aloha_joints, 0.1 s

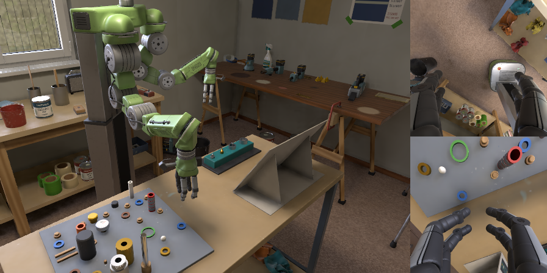R joints 43 -10 75 44 126 140 -34, 404 -492 115, 0 1 -100, -47 89 1, 27, tips 19 -22 147, 18 21 146, -18 22 146, -18 -22 147. L joints 38 -40 93 65 106 164 158, 345 400 167, 0 0 -100, 0 -100 0, 126, tips 18 74 147, 18 -74 147, -18 -74 147, -18 74 147. Torso joints 742. Base. Camera 597 -1323 751, -14 89 -44, 99 17 2
[0.657, -0.705, 1.631, 1.133, 1.848, 2.861, 2.761, 1.00, 0.018, 0.074, 0.147, 0.018, -0.074, 0.147, -0.018, -0.074, 0.147, -0.018, 0.074, 0.147, 0.743, -0.172, 1.306, 0.762, 2.202, 2.451, -0.600, 0.22, 0.019, -0.022, 0.147, 0.018, 0.021, 0.146, -0.018, 0.022, 0.146, -0.018, -0.022, 0.147, 0.742, 0.000, 0.000, 0.000]

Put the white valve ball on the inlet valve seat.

[0.656, -0.705, 1.631, 1.134, 1.847, 2.860, 2.762, 1.00, 0.018, 0.074, 0.147, 0.018, -0.074, 0.147, -0.018, -0.074, 0.147, -0.018, 0.074, 0.147, 0.863, -0.039, 1.220, 0.658, 2.278, 2.335, -0.850, 0.22, 0.019, -0.022, 0.147, 0.018, 0.022, 0.146, -0.018, 0.022, 0.147, -0.018, -0.022, 0.146, 0.742, 0.000, 0.000, 0.000]
